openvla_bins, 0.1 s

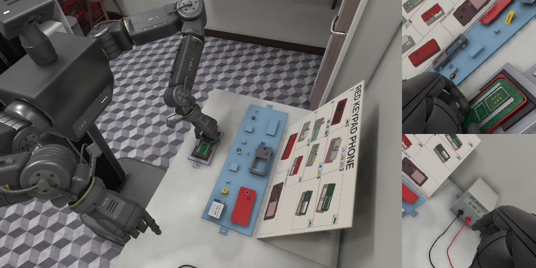R -131 180 534, 7 61 79, 93 25 -28, 61, tips 13 -11 103, 13 89 104, 5 37 63, -9 34 56, -18 33 50. L 23 27 926, 7 62 78, -92 -27 29, 12, tips 14 -22 90, 14 -57 92, 5 -37 62, -8 -34 56, -18 -33 50. Camera 760, -7 -61 -78

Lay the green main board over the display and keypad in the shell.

128 128 128 128 128 128 193 128 128 128 128 128 128 128 128 128 128 128 128 128 128 128 128 127 127 128 128 128 39 128 128 128 128 128 128 128 128 128 128 128 128 128 128 128
